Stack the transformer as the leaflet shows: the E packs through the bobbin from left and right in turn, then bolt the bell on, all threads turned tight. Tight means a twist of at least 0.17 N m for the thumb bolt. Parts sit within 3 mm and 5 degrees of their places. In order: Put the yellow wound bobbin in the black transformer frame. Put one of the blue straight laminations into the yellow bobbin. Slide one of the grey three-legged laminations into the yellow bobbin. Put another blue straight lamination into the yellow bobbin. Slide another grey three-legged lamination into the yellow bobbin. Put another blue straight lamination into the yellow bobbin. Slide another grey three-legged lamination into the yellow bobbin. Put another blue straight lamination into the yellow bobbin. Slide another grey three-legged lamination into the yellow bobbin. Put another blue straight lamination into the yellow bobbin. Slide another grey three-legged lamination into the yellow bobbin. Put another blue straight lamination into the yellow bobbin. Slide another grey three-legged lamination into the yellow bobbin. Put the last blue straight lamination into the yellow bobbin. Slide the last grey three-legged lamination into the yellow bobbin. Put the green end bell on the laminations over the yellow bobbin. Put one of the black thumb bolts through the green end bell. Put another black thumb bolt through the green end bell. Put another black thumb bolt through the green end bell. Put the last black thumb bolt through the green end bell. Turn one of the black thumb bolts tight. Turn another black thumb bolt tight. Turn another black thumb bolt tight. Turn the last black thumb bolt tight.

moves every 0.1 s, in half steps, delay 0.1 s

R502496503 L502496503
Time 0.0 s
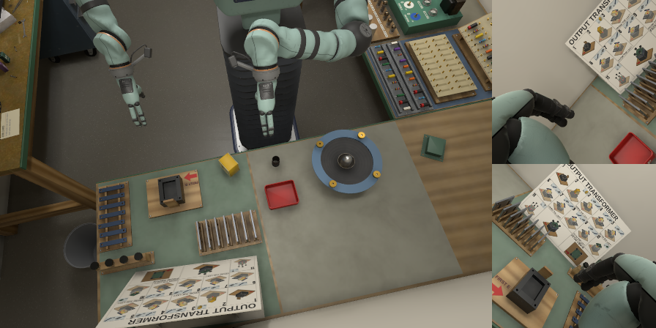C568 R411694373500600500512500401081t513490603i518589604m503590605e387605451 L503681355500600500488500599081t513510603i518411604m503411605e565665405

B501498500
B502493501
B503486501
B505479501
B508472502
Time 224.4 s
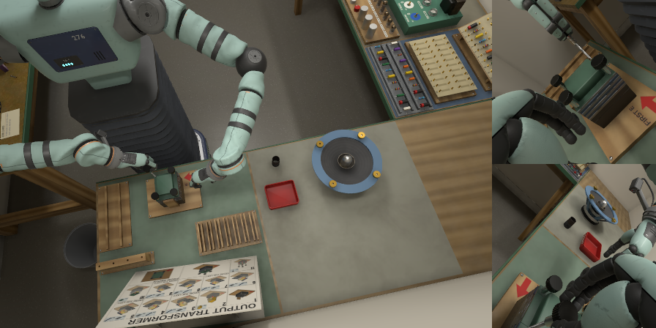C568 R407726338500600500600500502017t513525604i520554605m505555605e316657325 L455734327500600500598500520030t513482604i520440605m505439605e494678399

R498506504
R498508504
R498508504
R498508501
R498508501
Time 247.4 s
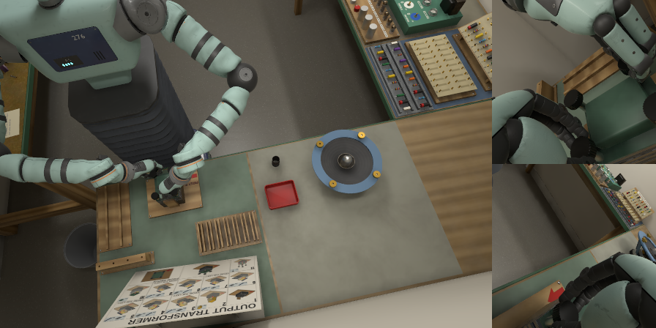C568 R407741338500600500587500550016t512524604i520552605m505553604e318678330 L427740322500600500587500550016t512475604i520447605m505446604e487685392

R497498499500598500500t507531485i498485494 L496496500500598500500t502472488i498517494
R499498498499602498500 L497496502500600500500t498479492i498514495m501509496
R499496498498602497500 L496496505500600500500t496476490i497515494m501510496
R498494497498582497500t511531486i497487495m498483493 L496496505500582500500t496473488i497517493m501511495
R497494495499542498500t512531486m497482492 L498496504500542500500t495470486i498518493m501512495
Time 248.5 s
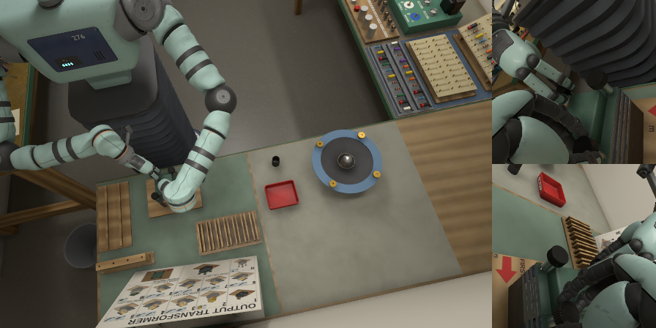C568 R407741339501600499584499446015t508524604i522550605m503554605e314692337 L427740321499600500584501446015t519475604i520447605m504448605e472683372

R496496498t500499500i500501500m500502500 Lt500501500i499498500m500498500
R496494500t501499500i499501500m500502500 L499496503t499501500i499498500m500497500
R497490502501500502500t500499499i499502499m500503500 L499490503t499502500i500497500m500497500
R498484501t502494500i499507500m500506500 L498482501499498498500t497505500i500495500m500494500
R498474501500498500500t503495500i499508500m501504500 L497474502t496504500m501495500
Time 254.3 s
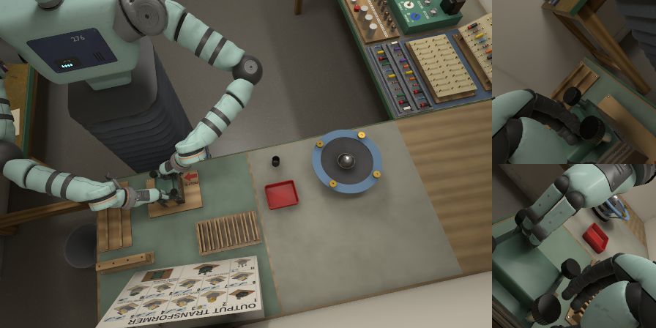C568 R414740314500600501598500519027t513519605i520559605m505558605e325680331 L426740337500600500598500520027t511480604i520440605m505441605e492683399

R488494548t505502500 L488498548i500507499
R471496528t507506500 L472498527
R457496499 L458498501i500501500m500505499
R472498475t501501500 L471498476
R494500461 L494498461
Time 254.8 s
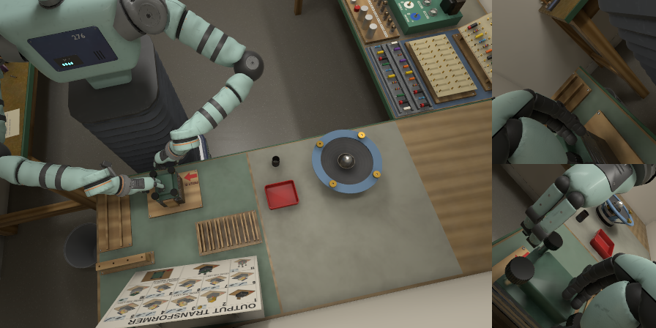C568 R408739323500600500598500519028t513519605i520559605m505560605e316678330 L420740346500600499598500520028t512481604i520441605m505440605e491686401

R503500453t499500500 L505498456m500499500
R505500456m499492498 L508498457m500499500
R523500473m499493499 L523498476t492493500
R539498499i499493500m500498500 L539498501t496494500
R524496527i500497500m500501500 L527496528t499498500
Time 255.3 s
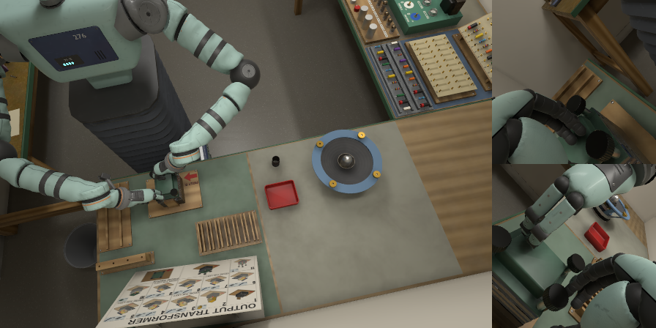C568 R411740313500600501598500520028t513519605i520562605m505559605e322679331 L423740336500600500598500520029t513482604i520441605m505440605e489686395

R502494544i500499500 L502496544t501500500
R491494549i500501500 L490498551
R488496548t505502500e485494495 L490498547i501507499
R472496527t507506500 L471498525m501505499
R457496499 L456498502i500501500m501506499
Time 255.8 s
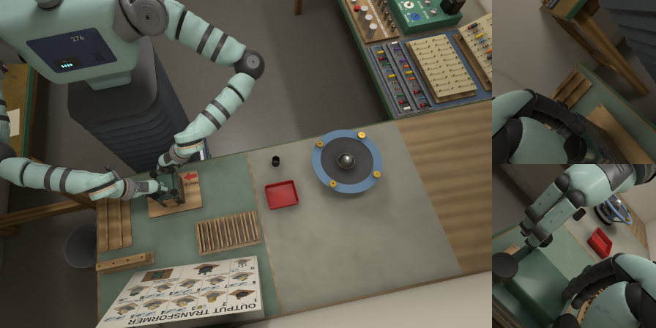C568 R412740322500600500598500519031t510516605i520559605m505560605e321678330 L424740345500600499598500520030t512481605i520440605m505436606e493684403

R471500476t501501500 L471498476m500502500
R494500461t499500500 L494498461
R503500453 L505498456
R505500456m499492499 L510498456
R523500473i499495499m499493499 L524498475t492493499
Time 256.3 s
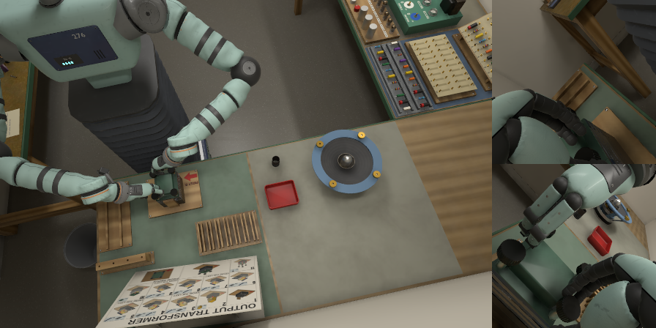C568 R409739317500600500598500520032t513519605i521564606m506564606e319678330 L420740340500600500598500520033t520487605i520441605m505441605e489686396

R539498499i499493499m500498500 L539498501t495494499
R526494526i500497500m500501500 L524496527t499498500
R502494544i499500500 L502494544
R491496549i500501500 L492496550t501501500
R488496548t505502500 L490498547
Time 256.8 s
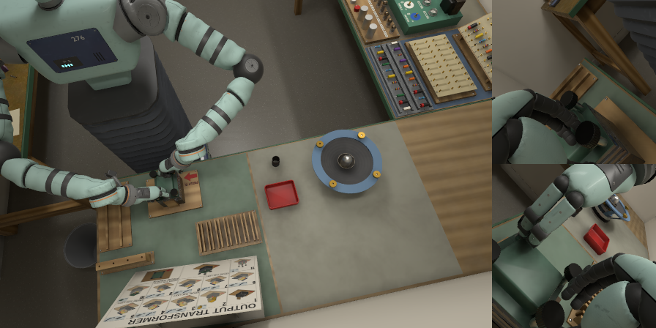C568 R414740317500600500598500519029t508518605i520559605m505559605e323678331 L426740340500600499598500520030t512480605i520435606m505441605e492684400

R471496528t508506500e470494493 L472498527i500505500
R457496499t504505499 L456498502i500501500m501506498
R471500476t501501500 L471498476m500502499
R495500463t499500500 L494498461
R503500453m499496499 L504498457m500499500
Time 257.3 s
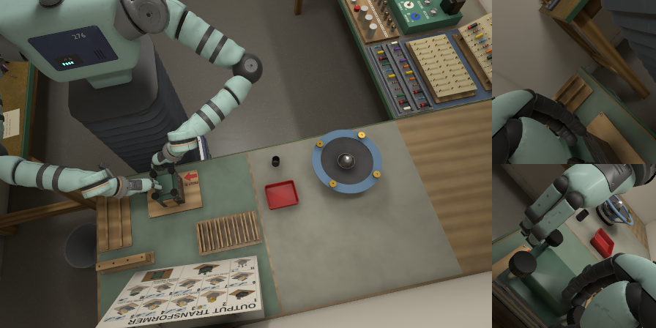C568 R408740322500600500598500520029t514520604i520560605m506563606e316677330 L419740344500600499598500520028t513481604i520441605m505441605e491686399

R501500454500500500500m499492499 L505498456t494497500
R497500469m500493499 L500498469t492493499
Ri498492499m500498500 Lt495493499
R493496500i498492499m500501500 L494496502t499498500
Ri499493499 Lt501500500
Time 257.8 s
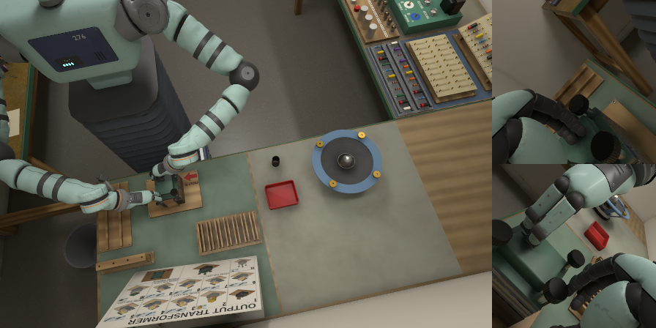C568 R409740312500600501598499520029t513519605i520563606m505558605e320678330 L420740335500600500598500520028t511481604i520441605m505440605e488686394

Ri499493499
Ri500493499
Ri501493499
Ri501493499 L498498504
hold
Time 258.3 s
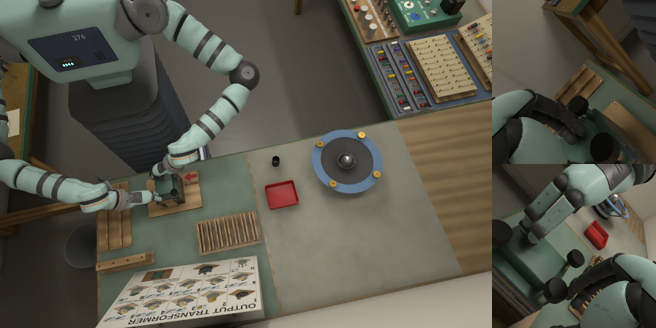C568 R409740313500600500598500519028t513519605i519560606m505560605e320678330 L420740336500600500598500520028t512481604i520441605m505440605e488686394

hold
R523496509 L524496508
R544496517i501493498 L545496514
R528496529i501498499 L527496528
R501498539i500504501 L501498539
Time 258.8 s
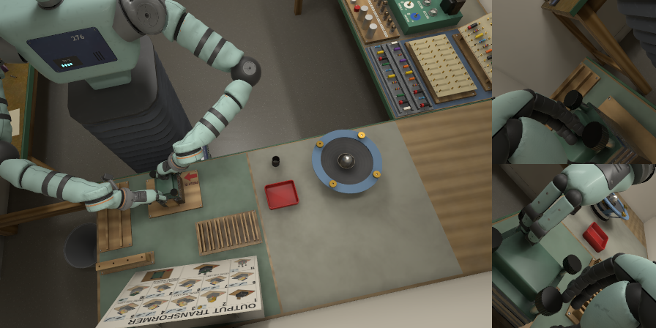C568 R413740314500600500598500520025t513519605i520554605m505560605e325678331 L425740337500600499598500520028t512481604i520440606m505440605e491684398

R490496544i500505501 L491500546
R488496548t505502500i500504501 L489498545i500509499m500502500
R472496530t507506500i500502500e470494493 L473498529
R457498504 L457498504i500501500m500507499
R473498477t501501500 L471498476i500499500m500502500
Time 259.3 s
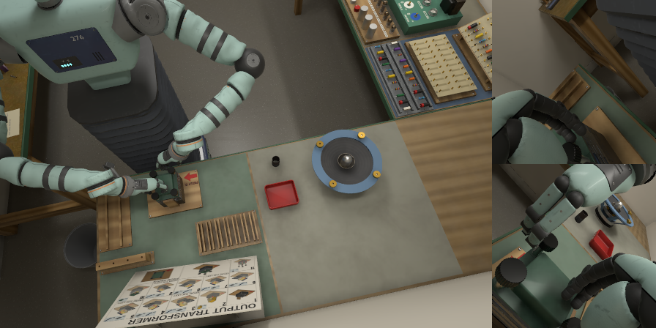C568 R410740323500600500598500520029t512518605i520559605m505560605e319677330 L423740346500600499598500520028t512481604i520442605m505439606e493684403

R496498460t499500500 L494498461
R502500451 L505498456m500499500
R505500456m499492499 L508498457
R523500473m499493499 L524498475t493494499
R540498500i498493500m500498500 L539496501e514494526
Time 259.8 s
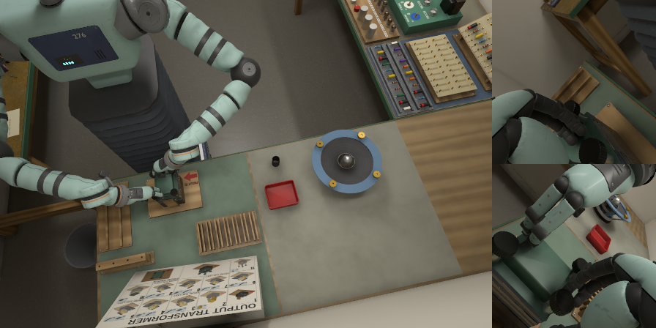C568 R409740315500600501598500520031t513519605i522565606m505561605e320678330 L421740338500600500598500520031t515485605i520441605m505441605e489686395

R524494527i499497500m500501500 L525496529t499498500
R500494545i500499500 L502496544t501500500
R491494549i500501500 L492498550
R490496547t505502500 L490498547i501508499
R472496527t507506500 L472498527i500506499m501506499
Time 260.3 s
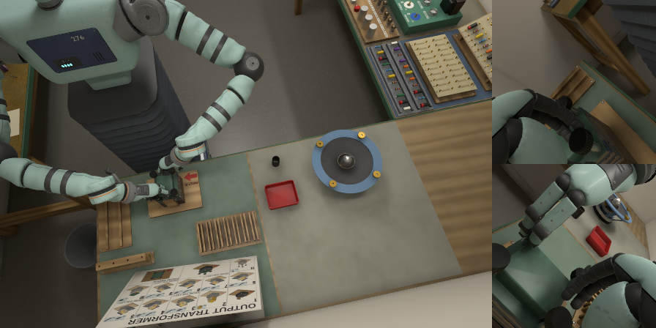C568 R413740320500600500598500520032t507514605i520559605m505559605e322677330 L425740343500600499598500520032t512481604i520437606m505435606e493684402

R458498501 L458498501i500501500m501507499
R472500475t500501500 L471498476m500502499
R494498461 L494498461
R501498454 L504498457m500499500
R505500456m499492499 L507498460t495498500
